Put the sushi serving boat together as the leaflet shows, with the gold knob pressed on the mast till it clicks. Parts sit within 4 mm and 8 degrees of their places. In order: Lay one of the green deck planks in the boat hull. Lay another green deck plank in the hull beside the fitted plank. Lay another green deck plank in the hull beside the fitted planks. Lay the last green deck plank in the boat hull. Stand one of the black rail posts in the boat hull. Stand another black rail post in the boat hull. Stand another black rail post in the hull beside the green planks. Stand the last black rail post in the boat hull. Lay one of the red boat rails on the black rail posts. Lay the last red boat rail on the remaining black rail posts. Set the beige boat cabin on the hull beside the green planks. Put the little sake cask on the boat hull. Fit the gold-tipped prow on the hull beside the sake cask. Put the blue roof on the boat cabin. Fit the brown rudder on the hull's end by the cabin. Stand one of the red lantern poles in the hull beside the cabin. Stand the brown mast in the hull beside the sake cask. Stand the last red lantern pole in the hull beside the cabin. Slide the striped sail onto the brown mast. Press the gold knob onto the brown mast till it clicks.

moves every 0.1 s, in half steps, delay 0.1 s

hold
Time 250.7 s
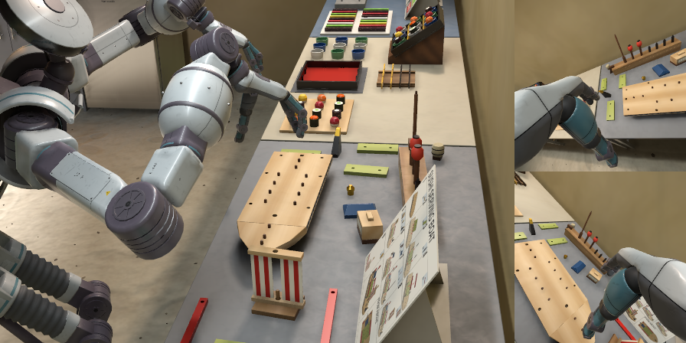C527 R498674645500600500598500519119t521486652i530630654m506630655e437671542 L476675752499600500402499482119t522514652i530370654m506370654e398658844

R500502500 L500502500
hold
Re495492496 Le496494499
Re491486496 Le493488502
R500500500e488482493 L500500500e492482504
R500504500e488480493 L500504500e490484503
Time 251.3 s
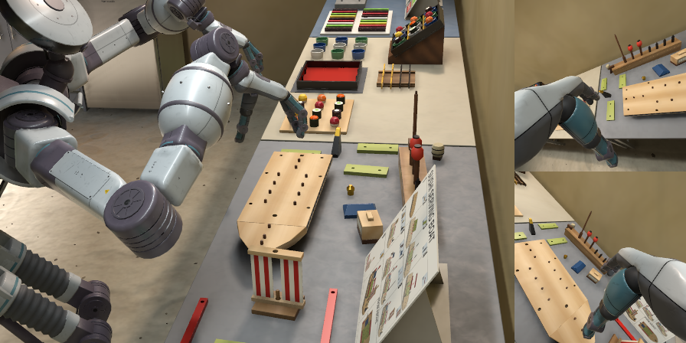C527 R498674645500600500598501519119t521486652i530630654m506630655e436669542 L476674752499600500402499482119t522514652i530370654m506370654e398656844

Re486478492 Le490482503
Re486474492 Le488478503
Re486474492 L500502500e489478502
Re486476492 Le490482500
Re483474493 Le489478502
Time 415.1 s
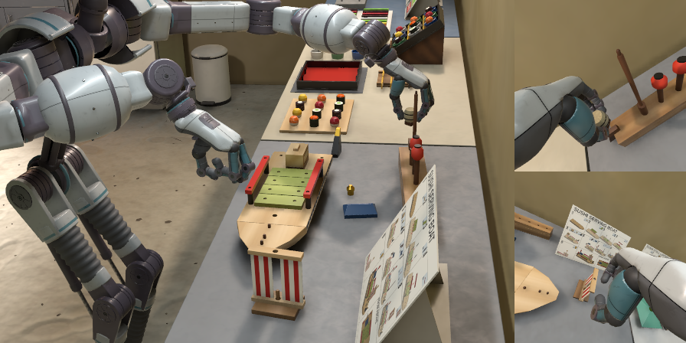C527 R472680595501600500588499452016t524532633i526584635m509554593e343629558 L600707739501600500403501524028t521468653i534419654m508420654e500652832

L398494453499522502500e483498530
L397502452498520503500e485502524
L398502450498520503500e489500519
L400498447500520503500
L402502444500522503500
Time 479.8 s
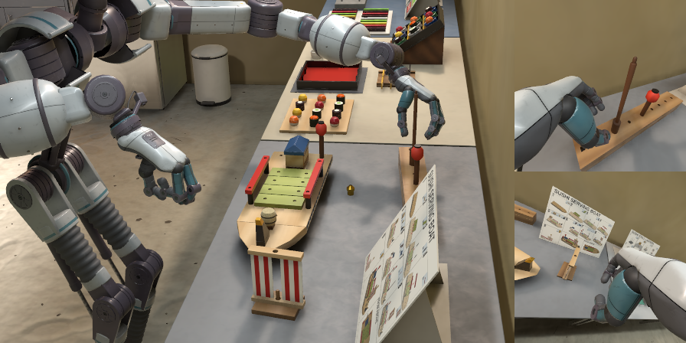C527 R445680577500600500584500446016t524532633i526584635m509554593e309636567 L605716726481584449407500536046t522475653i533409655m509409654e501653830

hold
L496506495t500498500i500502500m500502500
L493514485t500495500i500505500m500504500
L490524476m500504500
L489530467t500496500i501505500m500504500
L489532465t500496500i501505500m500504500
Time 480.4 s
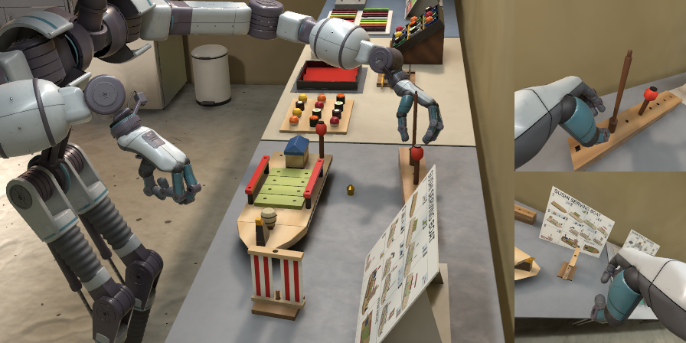C527 R445680577500600500584500446016t524532633i526584635m509554593e309636567 L603719722481584449407500536037t522471653i533413655m509413654e501654829

L488530466i500505500m500504500
L490524473t500496500i500505500m500504500
L493518480t500496500i500505500m500504500e504502491
L495510489t499496500i500505500m500504500e504498495
Lt499496500i500506500m500504500e501498498
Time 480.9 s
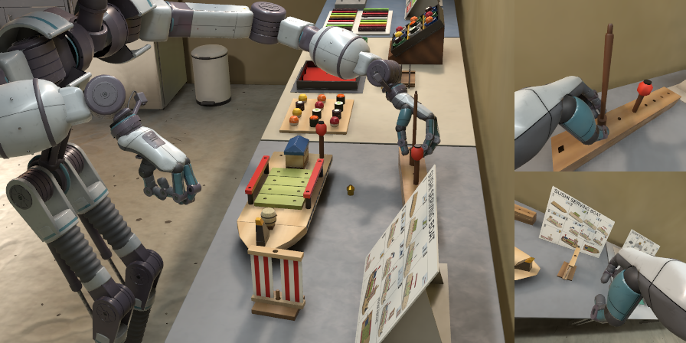C527 R445680577500600500584500446016t524532633i526584635m509554593e310636567 L601725715481584449407500536024t522465653i534421655m509419654e503656825

Lt500496500i500506500m500504500
Lt500496500i500506500m500504500
Lt501500500i500501500m500504501
Lt500501500m500504501
Lm500505500
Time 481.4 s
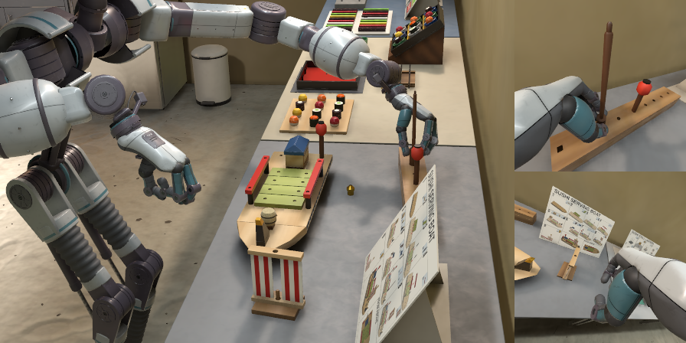C527 R445680577500600500584500446016t524532633i526584635m509554593e309636567 L601725715481584449407500536016t521463654i534426655m509425655e503656825

Lt500494499i499505499m500502499
Lt501485496i499508497m499504497
Lt501482495i498509497m499505497
hold
Lm500506498
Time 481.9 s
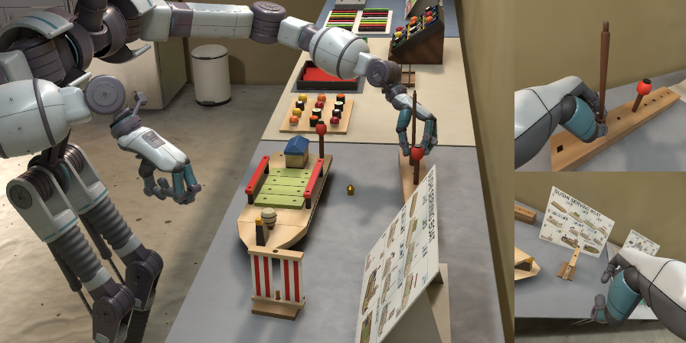C527 R445680577500600500584500446016t524532633i526584635m509554593e309636567 L601725715481584449407500536013t521461653i534428655m509427654e503656825

Li499509497m500506497
Lt502484495m500507497
L500498500t502483495
L500486500i498509497
L500468500t502482495
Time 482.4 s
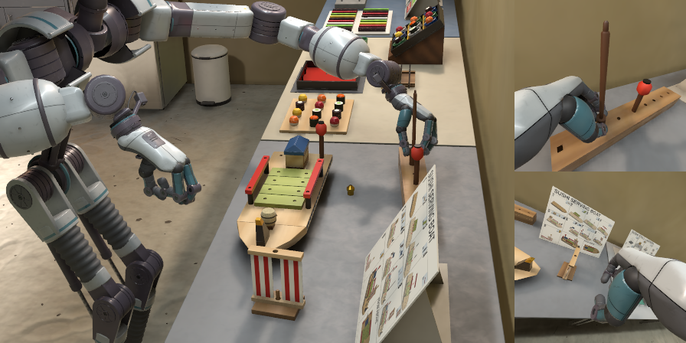C527 R445680577500600500584500446016t524532633i526584635m509554593e309636567 L601725715481584449407500536012t521461653i535428655m509427654e503656825

L497446498500502500500i498510497m499508497
L489432495500506500500
L468426479501510498500t503481494m499508496e499464514
L446428465501514498500e497460518
L424444452501516498500t503480494i497511496m499509496e497468518
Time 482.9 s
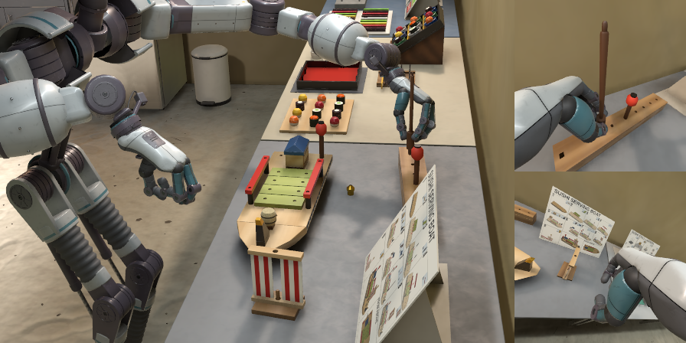C527 R446680577500600500584500446016t524532633i526584635m509554593e309636567 L596710712479584450408501540012t521460653i535428655m509427654e502650828

L413462446500516500500t503479494e497478515
L406478442502516501500
L406482442502516501500
L403494439502516501500
L405498440500516500500e503494492
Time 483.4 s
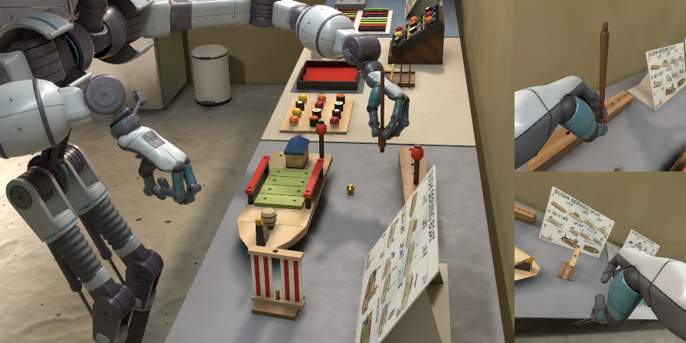C527 R445680577500600500584500446016t524532633i526584635m509554593e310636567 L573702698473585455415501552012t521460653i534428655m508427654e502644831

L404498438501516498500e505490489
L405496440501516498500e508492486
L402504441502516501500e509498484
L405498440500514500500e511498478
L405500440500516500500e513498472
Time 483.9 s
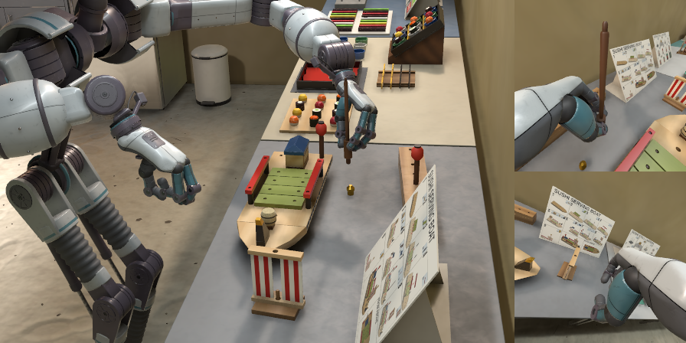C527 R445680577500600500584500446016t524532633i526584635m509554593e310636567 L548702683469586460423501563012t521460653i534428655m508427654e503643828

L405502440502516501500
L405502440503516500500
L404504438503516500500
L405510440502516501500e517504456
L405516440500516500500e518506449
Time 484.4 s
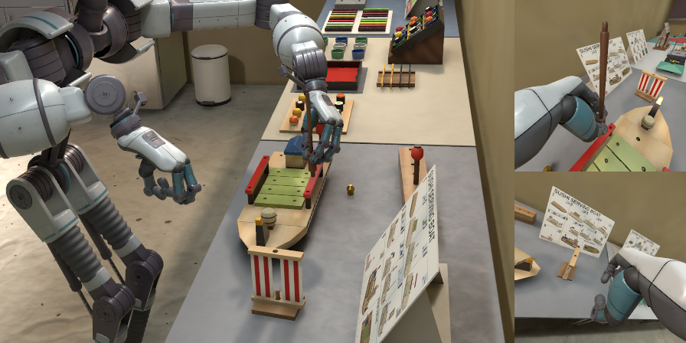C527 R445680577500600500584500446016t524532633i526584635m509554593e310636567 L523703667464587466432501573012t521460653i534428655m508427654e507643819

L410526444501514498500
L415538447503514500500
L435552460502512501500
L457556471500512500500
L479548487e503522480
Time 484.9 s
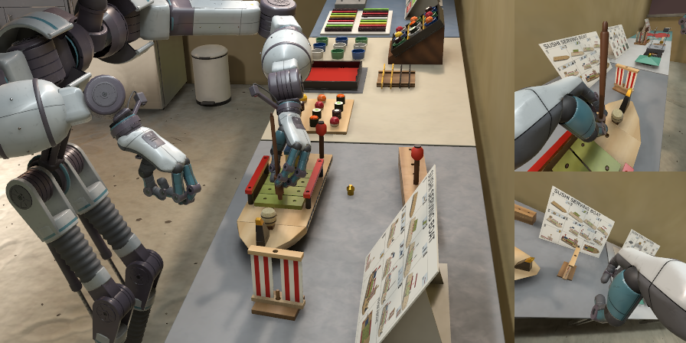C527 R445680577500600500584500446016t524532633i526584635m509554593e310636567 L502712655461588472442500581012t521460653i534428655m508427654e511648806

L492532497
L500518500
L500512500500502500500i498512495m500509496
hold
hold
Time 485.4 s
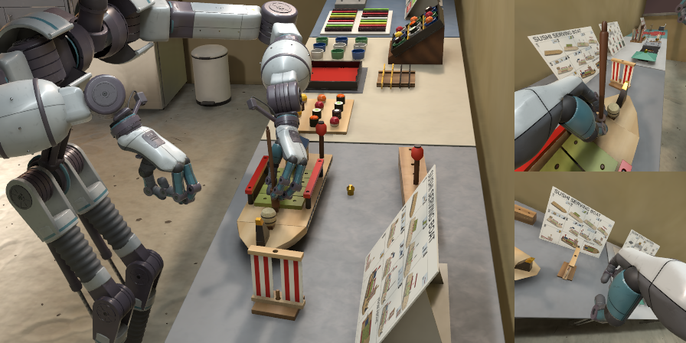C527 R445680577500600500584500446016t524532633i526584635m509554593e310636567 L500719654460588473444500583012t521460653i534428655m509427654e511652803

L500502500
hold
hold
hold
L500502500
L497506498499500504500
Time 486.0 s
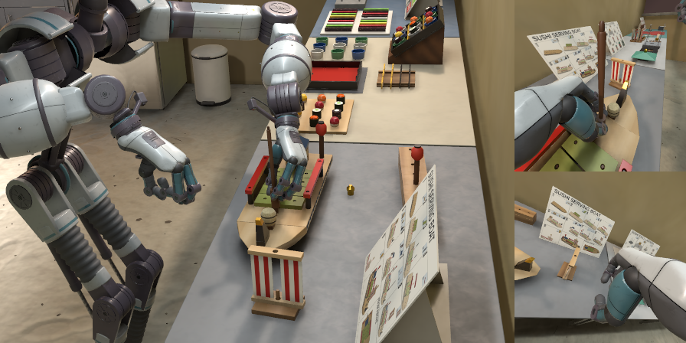C527 R445680577500600500584500446016t524532633i526584635m509554593e310636567 L500719654460588473444500583012t521460653i535428654m509427654e511652803

L498508496500500507500
L498508496
L498506499499500502500
L499506502
L500504500
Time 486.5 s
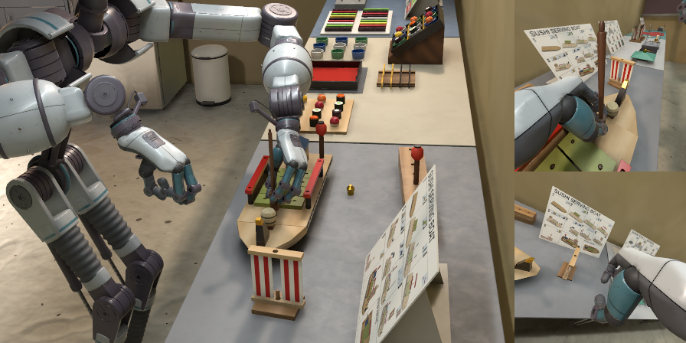C527 R445680577500600500584500446016t524532633i526584635m509554593e310636567 L500721653457586473444498583012t521460653i535428654m509427654e511653803

L500506500
L500508500
L500510500
L500510500
L500510500
